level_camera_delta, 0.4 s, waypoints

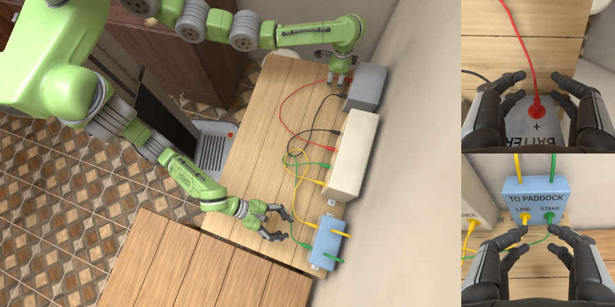R -9 894 17, 76 58 -30, -36 0 -93, 31, tips 18 -24 147, 18 23 147, -18 24 146, -18 -24 147. L 218 953 560, 5 100 -2, 36 0 93, 39, tips 18 28 146, 18 -27 147, -18 -30 147, -18 30 147. Base. Camera 1847, -19 94 28, 98 20 0

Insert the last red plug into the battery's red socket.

R500500500500500500501t500500500i500500500m500500500r500500500 L473469510500500500501t500500500i500500500m500502499r500499500 B500500500
